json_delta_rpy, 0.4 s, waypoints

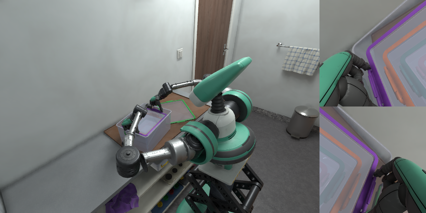R 560 -25 151, 1 -4 -100, 98 20 0, 59, tips 12 -4 125, 14 95 127, 6 45 63, -10 43 56, -22 42 51. L 503 248 146, 0 2 -100, -98 -20 0, 61, tips 11 5 124, 12 -97 126, 7 -45 63, -10 -43 55, -22 -41 50. Base. Camera -248 710 866, 61 -59 -54, -72 -69 -6

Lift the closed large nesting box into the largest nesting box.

{"right": {"position": {"x": -0.8, "y": -0.4, "z": 8.9}, "rotation": {"roll": 0.2, "pitch": 0.4, "yaw": 0.0}, "grip": 0.64, "thumb": {"thumb_x": 0.9, "thumb_y": -0.2, "thumb_z": 0.0}, "index": {"index_x": 2.0, "index_y": 4.9, "index_z": -1.0}, "middle": {"middle_x": 0.0, "middle_y": 0.1, "middle_z": 0.0}, "ring": {"ring_x": -0.1, "ring_y": 0.2, "ring_z": -0.2}, "little": {"little_x": 0.3, "little_y": 0.0, "little_z": 0.0}}, "left": {"position": {"x": -0.9, "y": 0.7, "z": 8.0}, "rotation": {"roll": 0.1, "pitch": 0.6, "yaw": -0.5}, "grip": 0.67, "thumb": {"thumb_x": 3.5, "thumb_y": 0.2, "thumb_z": 0.0}, "index": {"index_x": 2.3, "index_y": -5.0, "index_z": -0.9}, "middle": {"middle_x": 0.0, "middle_y": 0.8, "middle_z": 0.0}, "ring": {"ring_x": -0.3, "ring_y": 0.6, "ring_z": 0.4}, "little": {"little_x": 0.4, "little_y": 0.0, "little_z": -0.1}}, "base": {"forward": -0.2, "left": 0.6, "turn_left": 0.0}}
